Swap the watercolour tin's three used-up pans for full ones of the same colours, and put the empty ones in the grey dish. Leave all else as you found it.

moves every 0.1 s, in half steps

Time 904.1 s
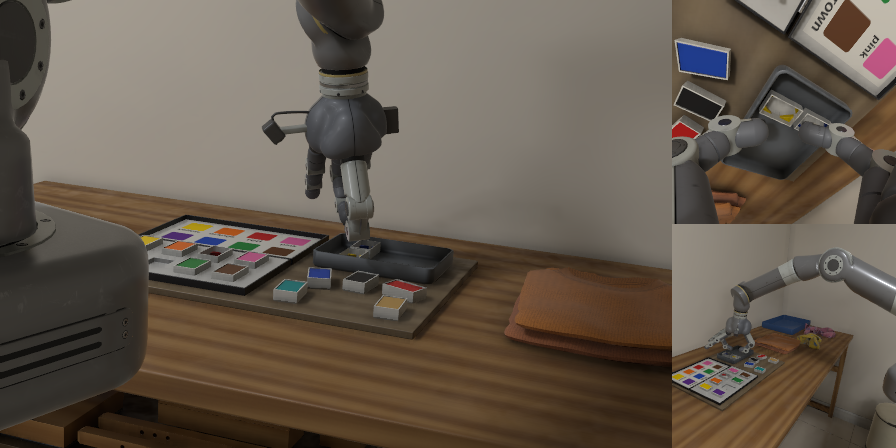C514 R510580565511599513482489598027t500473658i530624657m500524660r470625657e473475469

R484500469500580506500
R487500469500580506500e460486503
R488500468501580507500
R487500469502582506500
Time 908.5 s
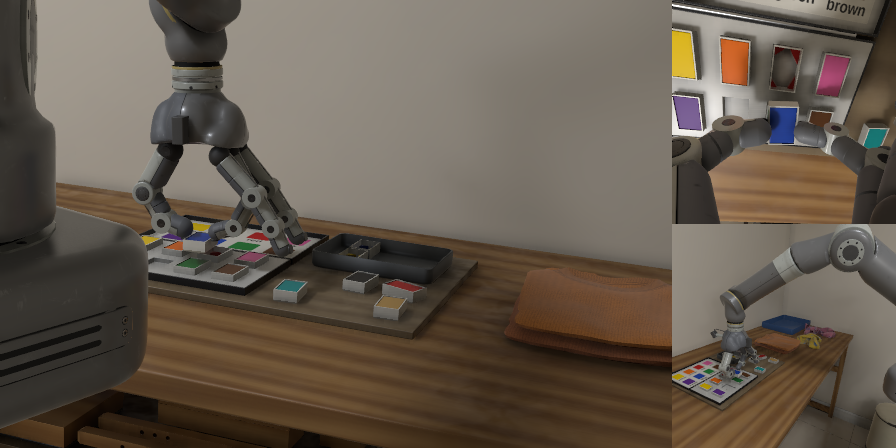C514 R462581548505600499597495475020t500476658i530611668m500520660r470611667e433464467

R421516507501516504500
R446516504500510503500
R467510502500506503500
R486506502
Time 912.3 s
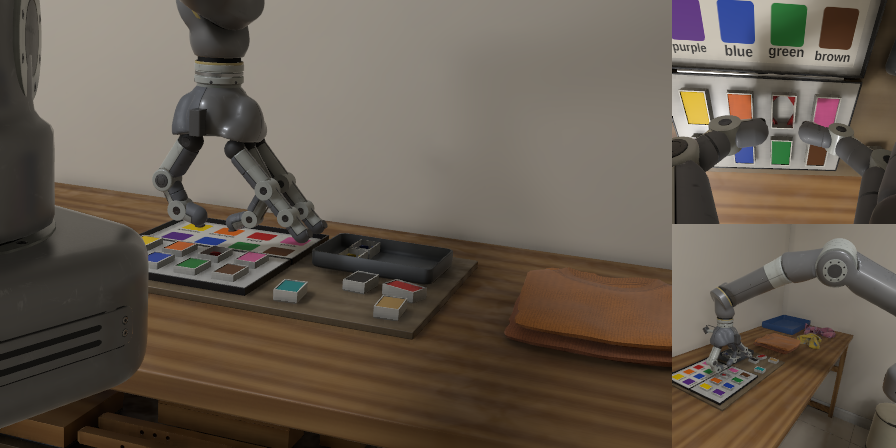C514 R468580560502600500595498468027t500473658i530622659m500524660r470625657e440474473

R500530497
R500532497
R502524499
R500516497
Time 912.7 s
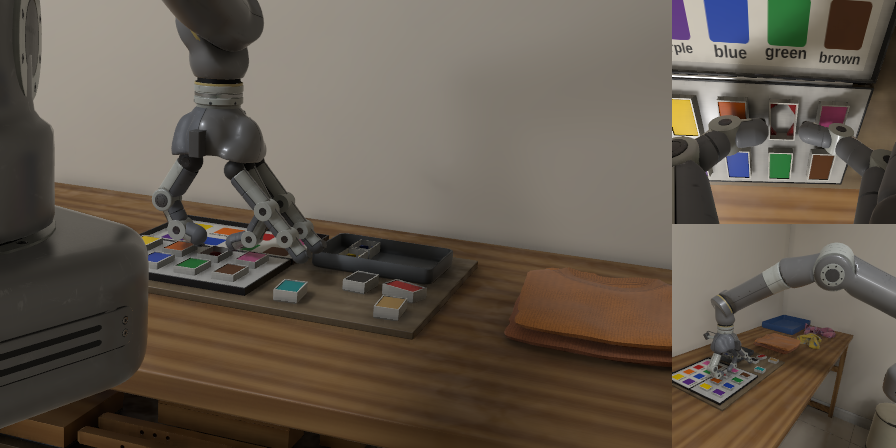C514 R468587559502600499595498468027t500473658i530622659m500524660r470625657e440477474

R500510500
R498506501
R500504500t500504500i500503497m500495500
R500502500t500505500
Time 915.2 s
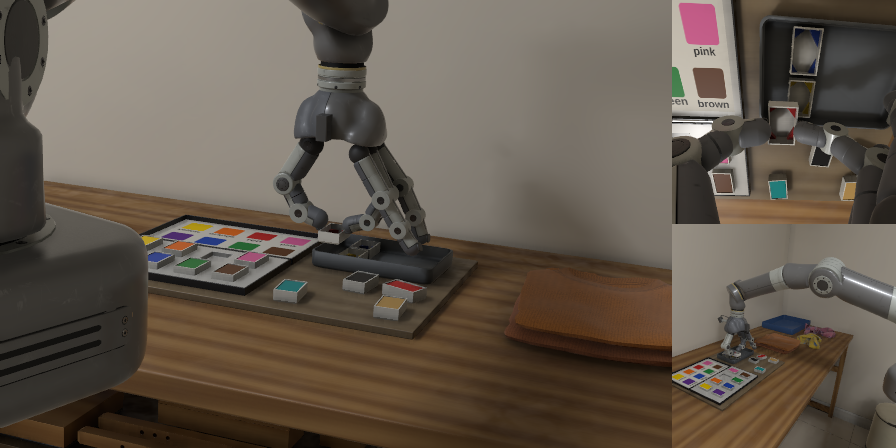C514 R508579563503600502594498466020t500476658i530603672m500519660r470608670e465486475

R593504510504500499500
R576506509
R552504505
R532506504
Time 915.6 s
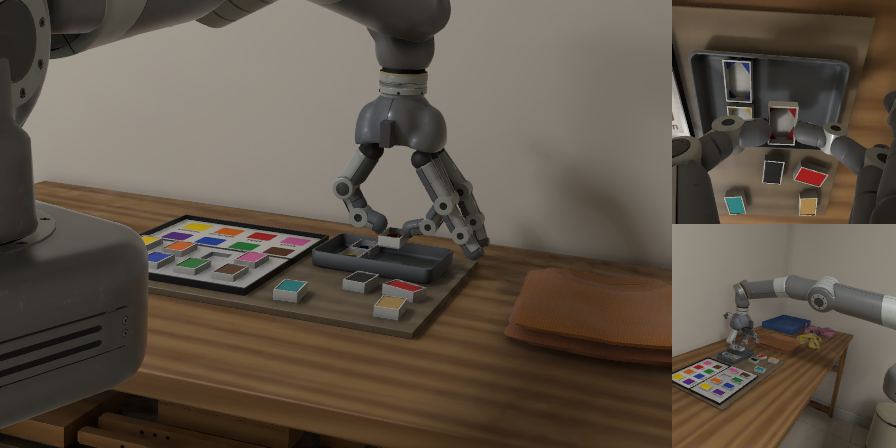C514 R525581565503600504594499466020t500476658i530603672m500519660r470608670e479500474

R514502504
R504500502
hold
hold
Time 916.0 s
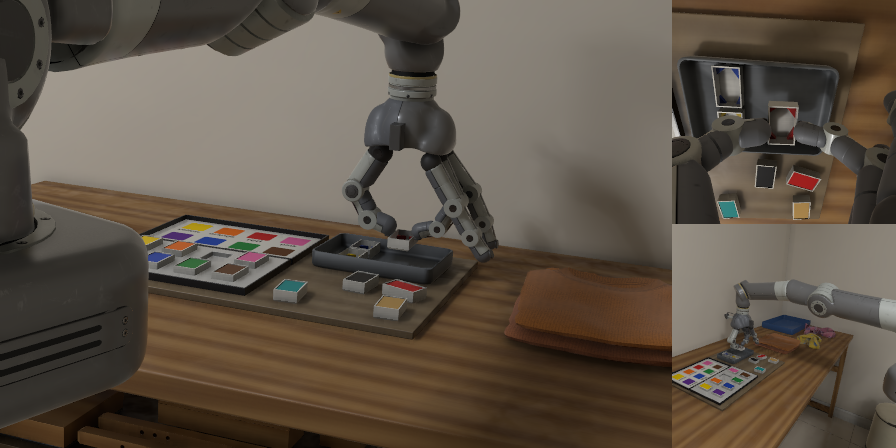C514 R527581565503600504594499466020t500476658i530603672m500519660r470608670e482505474

R498502491502502499500m500496498
R492506481i500502499r500505496
R486504475500502500500i500504498m500497499r500506495
R490508477t500502499i500506496r500508494
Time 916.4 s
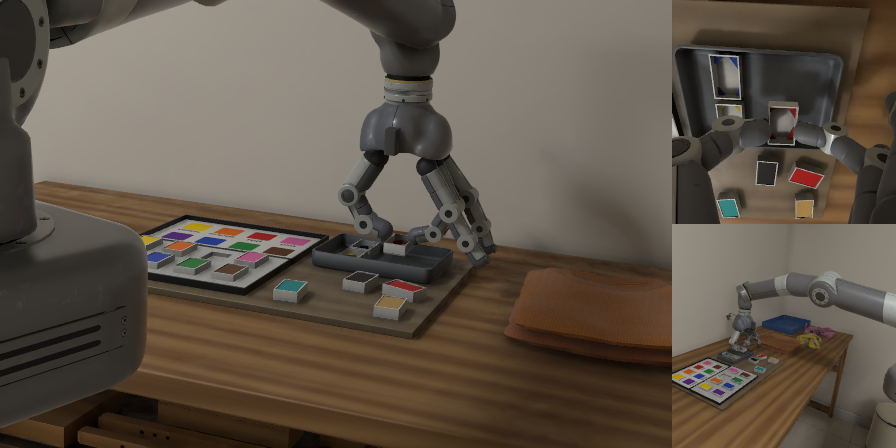C514 R525582562503600505594499465020t500476658i530604671m500519661r470608670e476493474

R495514485i500507496m500498499
R498520494i500506496r500509493
R500520500i500505497
R500518500t500501499r500505496
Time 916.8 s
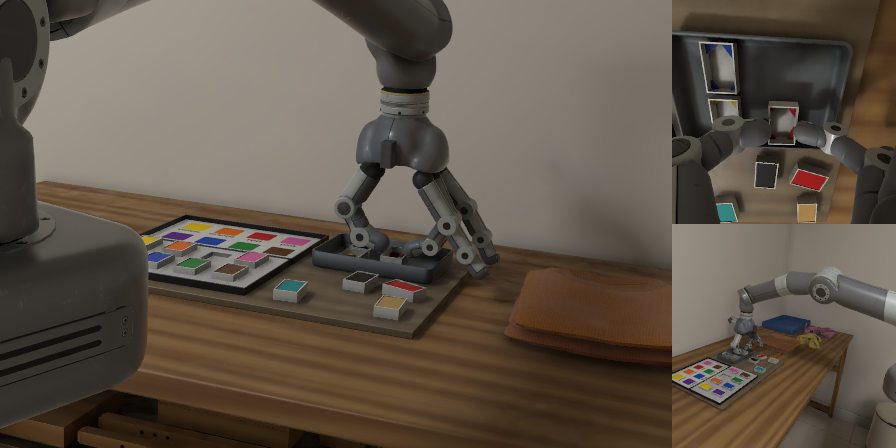C514 R525585560503600504594498465020t500476658i530611667m500519661r470613667e475492474

R500510500i500499500m500499500r500501499
R500504500t500499500i500497502m500501500r500499501
Rt500498500m500502500
R502496499t500496500m500504500
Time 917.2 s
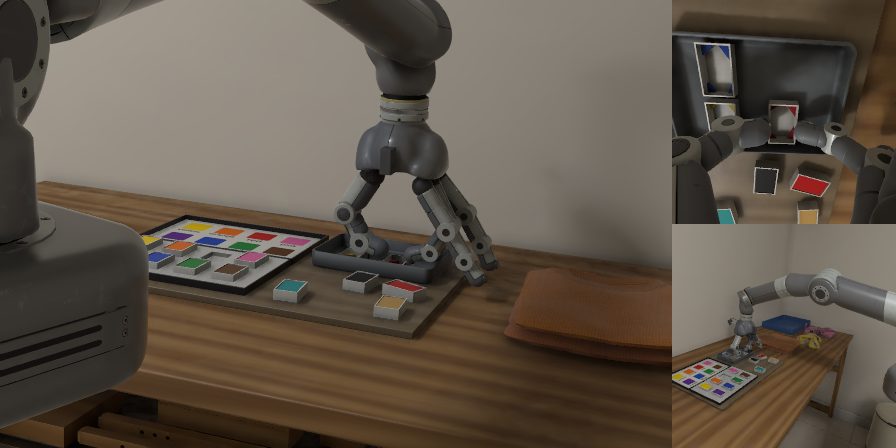C514 R525587560503600504594498465021t500475658i530611667m500520661r470611668e475492474

R502486499t500498500i500506496m500505500r500507495
R500476497500498500500i500510493m500503499r500507494
R499472493500490500500i500511492r500506495
R500472487499480498500i500508494r500505496
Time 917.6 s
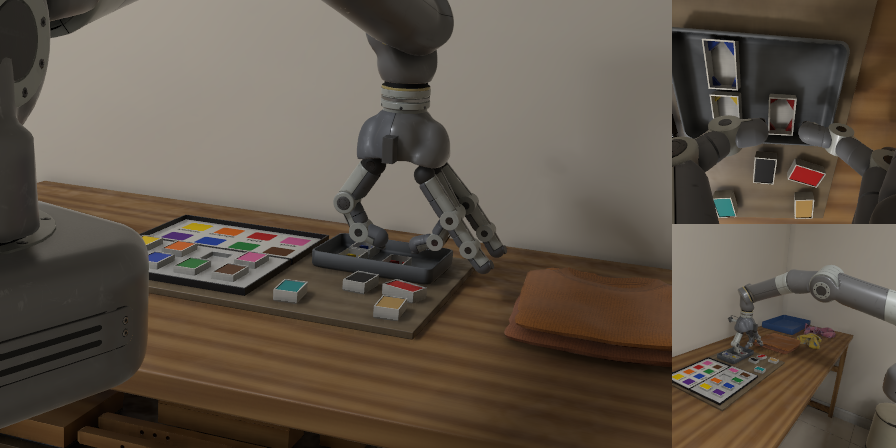C514 R525583559503600505595498468027t500473658i530620661m500524660r470614666e474489474

R502478477497462500500i500504496r500506495
R501486467497446500500i500502498r500505496
R502494456497432497500i500503497r500505496
R501496452497422497500i500503497r500505496e496444480
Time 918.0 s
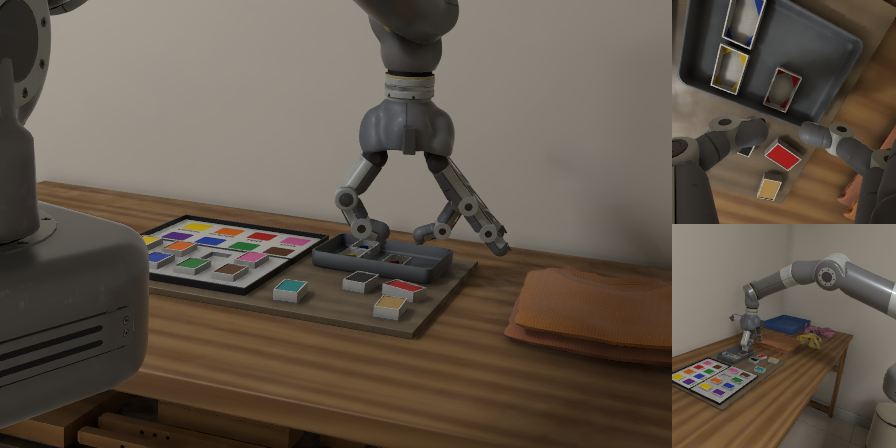C514 R525580552503600504600497507028t500473658i530621660m500524660r470618663e474478470

R501498449497418497500i500505496r500505496e502448477
R502500451496420495500r500505495e511450472
R502502456497430497500i500504496e513458473
R500504463497442497500i500501499r500504496
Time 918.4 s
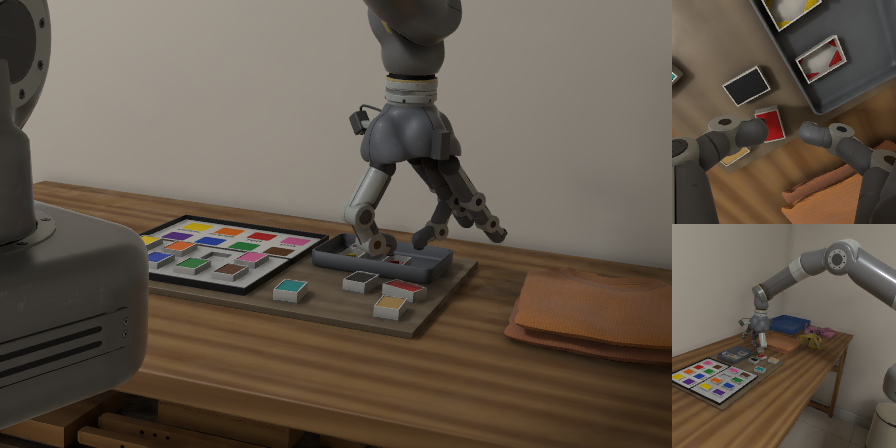C514 R525580543504600504582495557028t500473658i530624657m500524660r470621660e475467464

R499506474499458498500r500503497
R501504486499476498500r500503497
R502504493499490498500
Rr500503497
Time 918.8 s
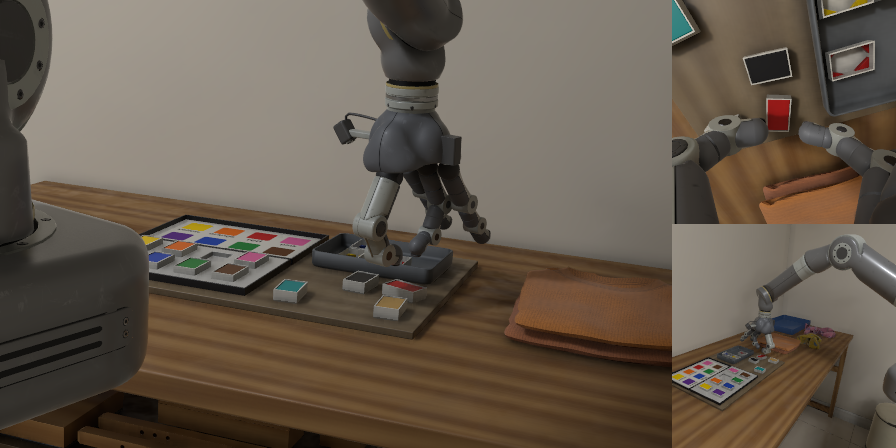C514 R525581538504600504562494578028t500473658i530625657m500524660r470619662e476463462

Rr500503497
Rr500503497
R500502500r500506494
R499514496
R499528493
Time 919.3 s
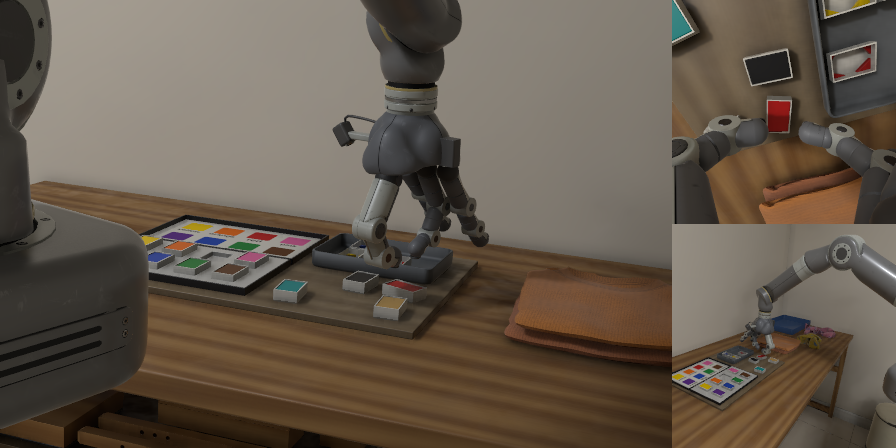C514 R525582538504600504563494578028t500473658i530625657m500524660r470618663e476464462

R500530494
R500526497
R500516500
R500510500
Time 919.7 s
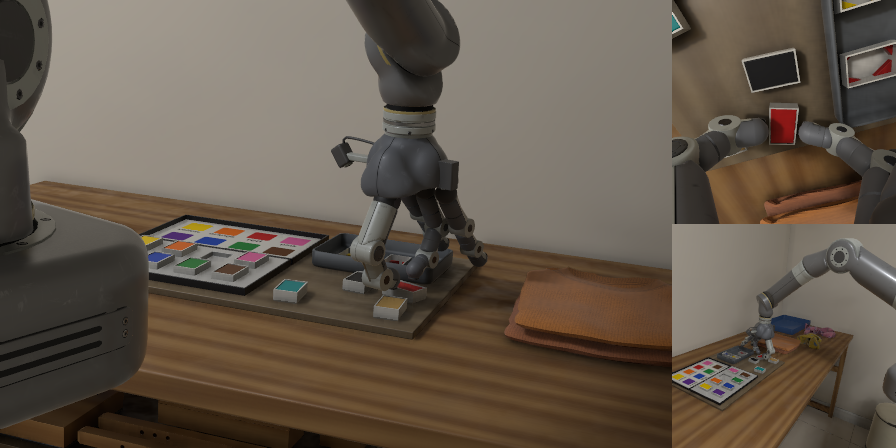C514 R525588537504600504563494578028t500473658i530625657m500524660r470619662e477466463

R500506500
Rt500504500m500496500
Rt500505500m500495500
R498500501t500505500m500495500
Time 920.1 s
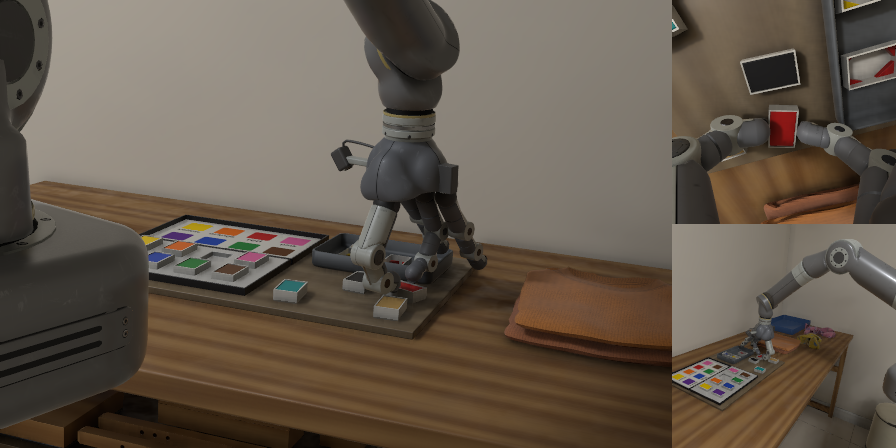C514 R525589537504600504563494578022t500476658i530625657m500521660r470619662e477467464

Rt500504500m500495500
Rt500499499m500498499
Rt500500499i500496504m500497498r500503497
Ri500493506r500501499
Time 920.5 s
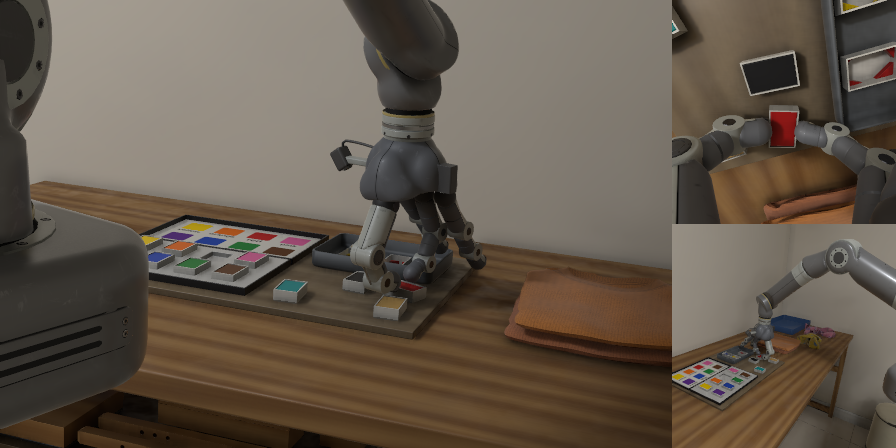C514 R525589537504600504563494578020t500476658i530624658m500520660r470618663e477467464

Rt500502499m500496499r500500499
R500498500i500495504r500501499
R500494500i500495503r500502499
R500484500i500495503r500503498
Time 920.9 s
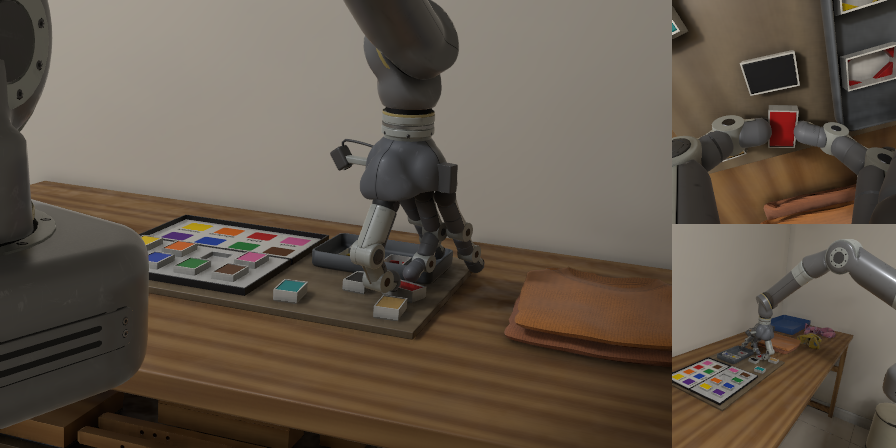C514 R525588537504600504563494578020t500476658i530616664m500520661r470614666e477467464

R497478500i500495503
R487470503500508500500
R472466511498518501500
R450470522498530501500
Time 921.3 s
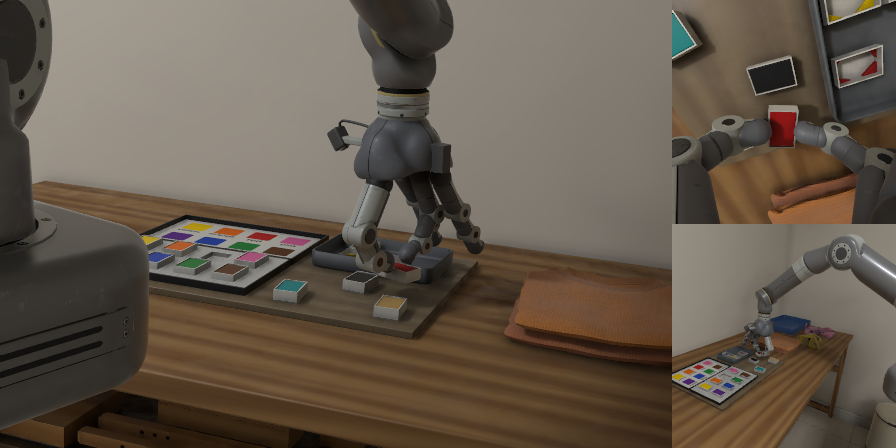C514 R522582538504600504568495573020t500476658i530612667m500519661r470617664e474463463

R433480529498542501500i500499501
R412490536498552501500
R400498541498560501500
R395502543498564501500
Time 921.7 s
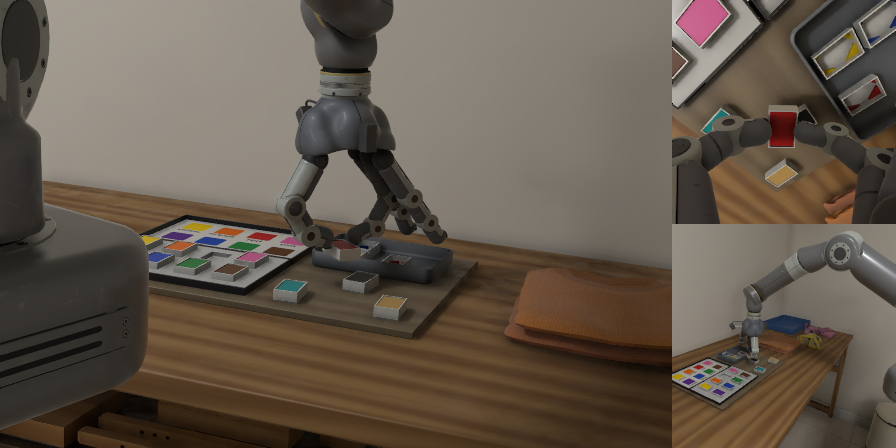C514 R506579545504600502588496547020t500476658i530611667m500519661r470617664e461465467

R396502542498562501500
R396504542500562503500
R400510541501562502500
R411516537501554502500
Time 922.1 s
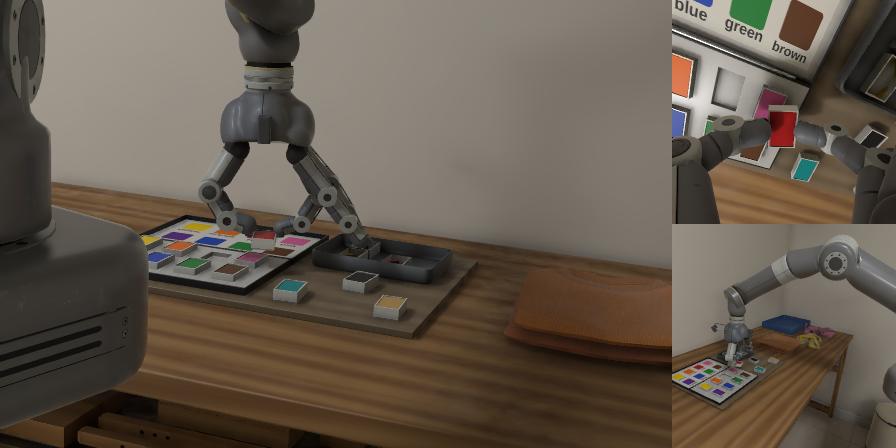C514 R483580554503600500600497500020t500476658i530611667m500519661r470617664e446471472

R425518530500544503500
R450516519500532503500
R471512512501520502500
R487504506
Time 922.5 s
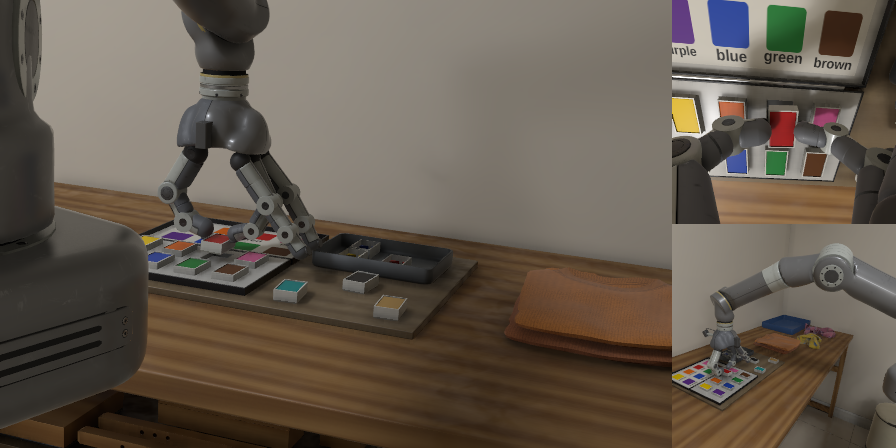C514 R469584560502600499595498470020t500476658i530611667m500519661r470617664e440477474

hold
R502500499500500500500
hold
R500502500
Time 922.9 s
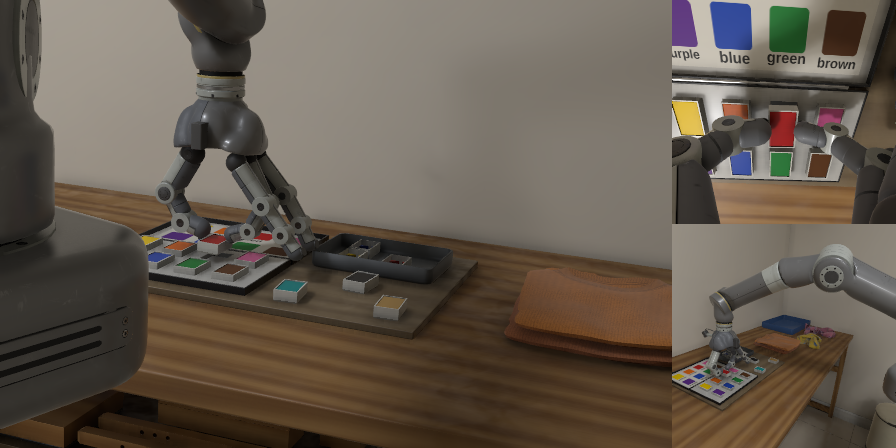C514 R468584561502600499595498468020t500476658i530611667m500519661r470617664e440477474

R502506499500500497500m500497498
R502510496499502496500i500502499r500501499
R500512497i500503498r500502498
R500510500i500503498m500498499
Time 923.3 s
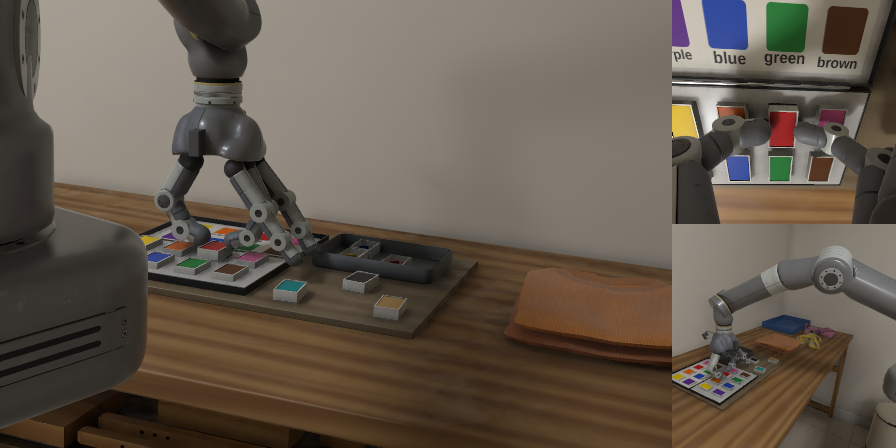C514 R468587561504600499594496467020t500476658i530613666m500520660r470615665e439479475

R500508500t500501500i500503498r500504497
R500506500r500505496
R500504500i500502498
R502502499r500503497
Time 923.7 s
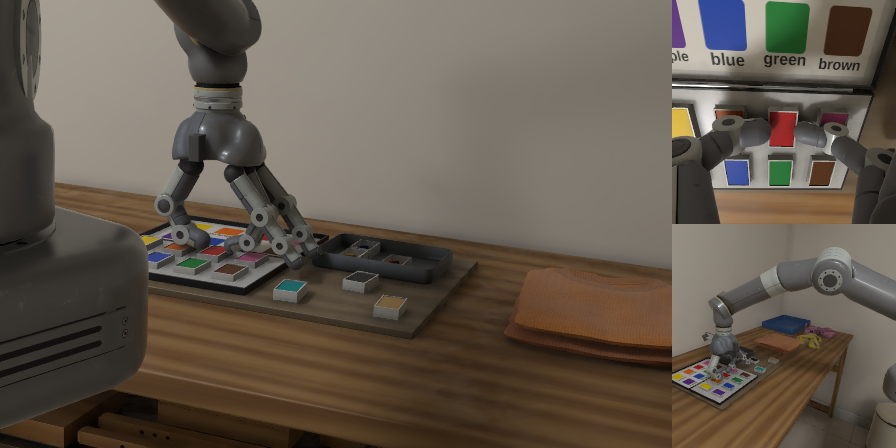C514 R468588561504600499594496467020t500476658i530616664m500519660r470617663e439479475

Rt500502499
Rt500501499i500502499
R500500500
Rr500504497
Ri500499501m500499500r500502499
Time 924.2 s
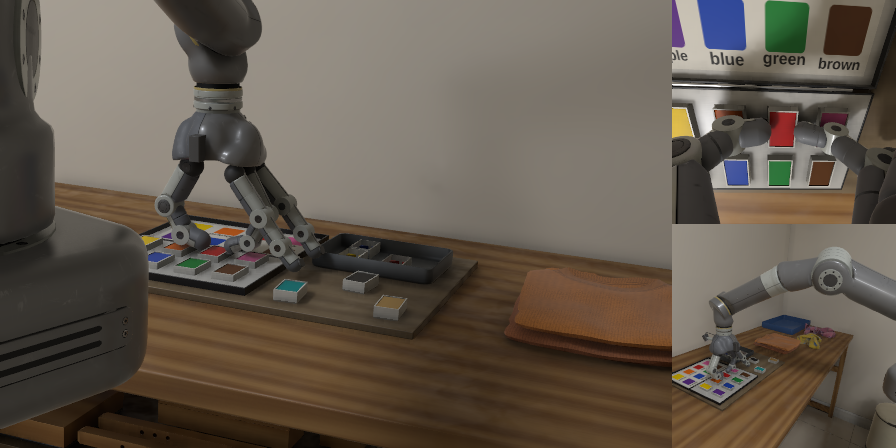C514 R468588560503600499594496467020t500476658i530618663m500519660r470615665e439479475

R500502500t500499500i500498501m500501500r500501500
R500500500t500498500i500499500m500502500
R500496500t500496500m500504500
R500486500m500504500
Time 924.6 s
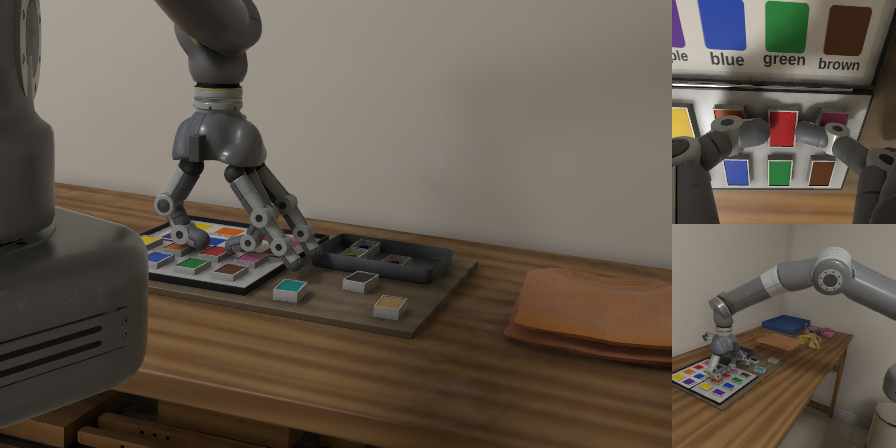C514 R468588561503600499594496467024t500474658i530616664m500521660r470615665e439479475

R499474498t500499500i500504497r500505496
R500460494i500506496r500507494
R498450489t500498500i500506495m500504500r500506495
R497440479t500489501i500504497m500512501r500505496
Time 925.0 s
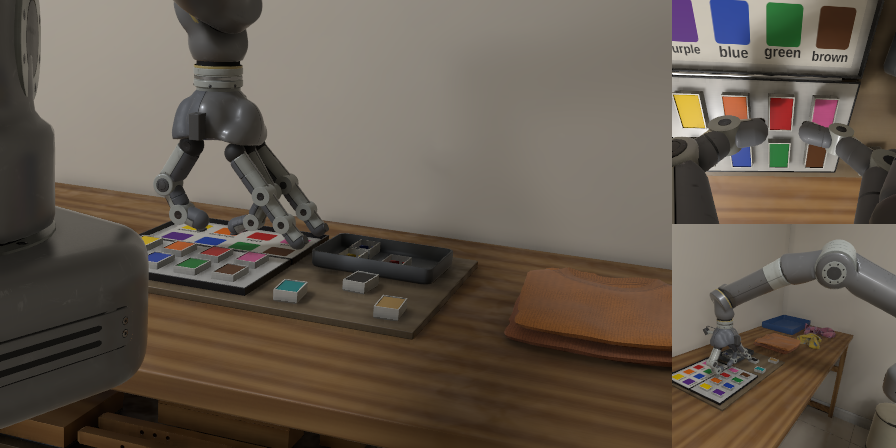C514 R468581560504600499594496467028t500473658i530622660m500524660r470618663e438474472

R495434470t500486508m500519514r500505496
R496434461t500476517i500504496m500524517r500504496
R495442457t500476515i500502498m500520511r500503497
R493454461t500474509i500502498m500525505r500503497
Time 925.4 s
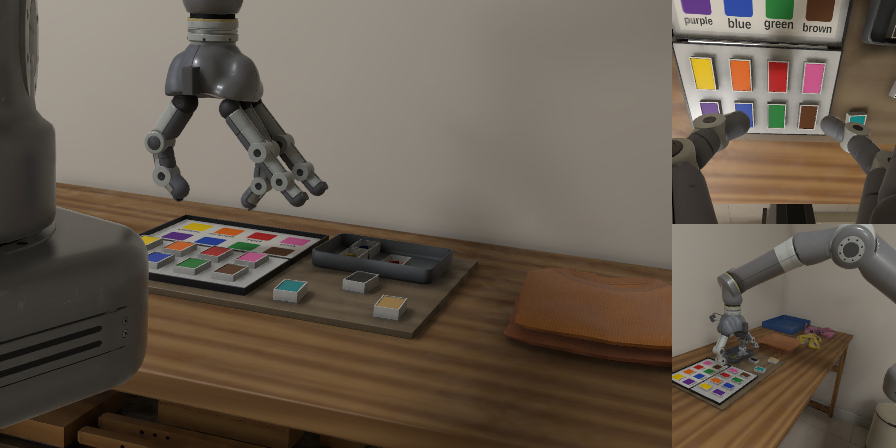C514 R467566551503600500594497467077t500450672i530623659m500551676r470621660e435460465

R494466466t500474503i500503497m500527502r500505496
R496478477t500472501m500529501
R500488487t500478500m500522500r500503497
R500496494t500485500m500514499
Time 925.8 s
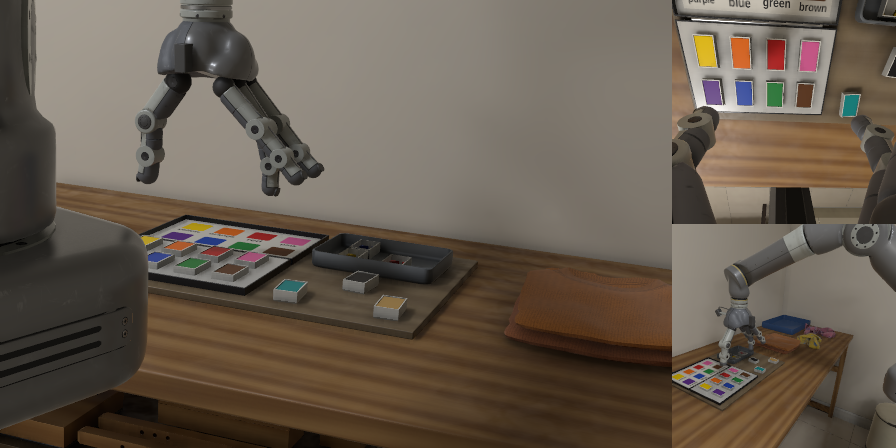C514 R466561546503600499594496467137t500421677i530622659m500581679r470625657e434454460

hold
Rt500495499
Rt500496499
hold
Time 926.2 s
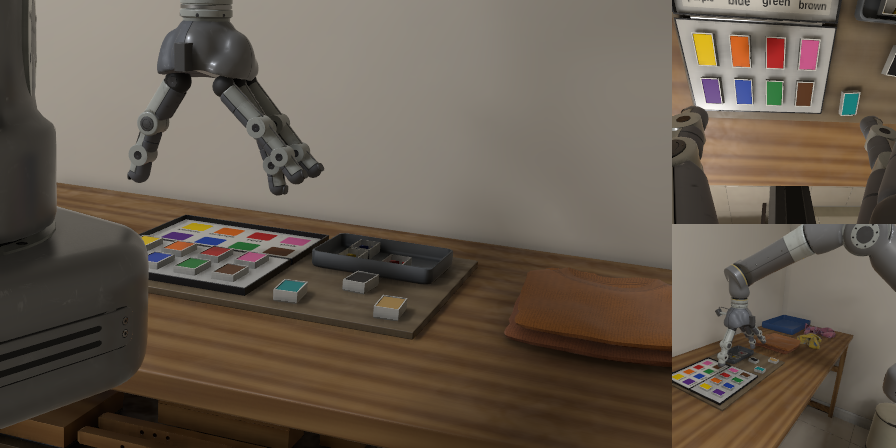C514 R466560546503600499594496467152t500409676i530622659m500591678r470625656e434454460

hold
hold
hold
hold
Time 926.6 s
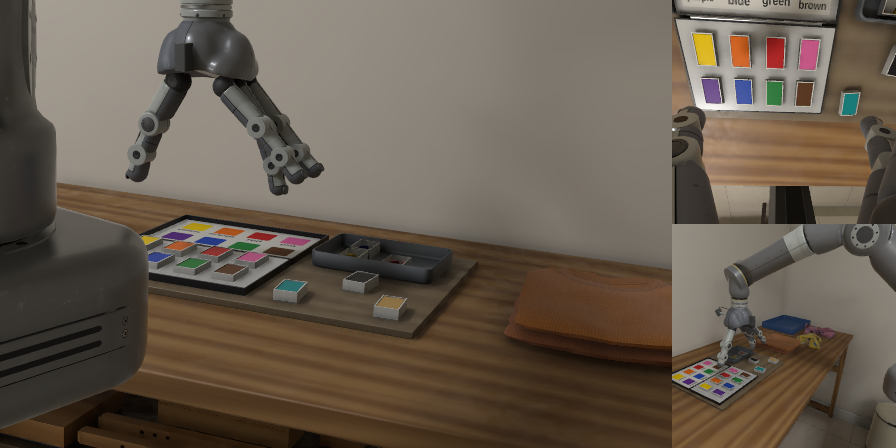C514 R466560546503600499594496467152t500407676i530622659m500591678r470625656e434454460

hold
hold
hold
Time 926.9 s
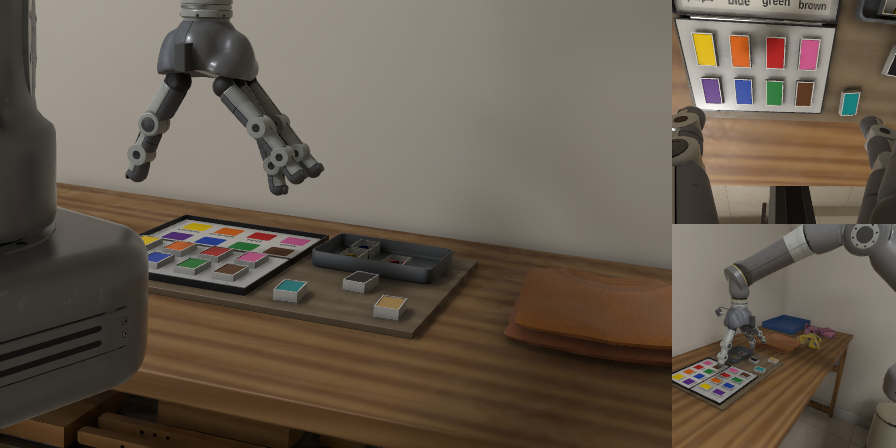C514 R466560546503600499594496467152t500407676i530622659m500591678r470625656e434454460

hold
hold
hold
hold
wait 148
done
